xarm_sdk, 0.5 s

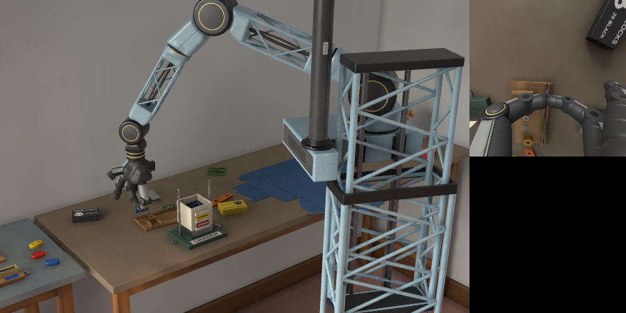R 390 662 51, 1 1 -100, 94 35 1, 0, tips 0 -12 158, 30 109 169, 0 7 160, -30 109 169. Base. Camera -1707 789 1078, 90 -20 -38, -21 -98 0
arm.set_servo_cartesian([389.6, 661.8, 50.8, 179.2, -0.3, 110.3])
arm.set_gripper_position(0)
arm.move_thumb(0.0, -12.2, 158.0)
arm.move_index(30.3, 109.0, 169.1)
arm.move_middle(0.0, 6.9, 160.3)
arm.move_ring(-30.3, 109.0, 169.1)
base.move(0.0, 0.0, 0.0)

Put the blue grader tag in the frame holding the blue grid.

arm.set_servo_cartesian([385.2, 657.8, 64.8, 179.4, -0.2, 110.3])
arm.move_thumb(0.0, -5.8, 154.3)
arm.move_index(30.3, 98.1, 174.6)
arm.move_middle(0.0, -4.7, 153.3)
arm.move_ring(-30.3, 98.1, 174.6)
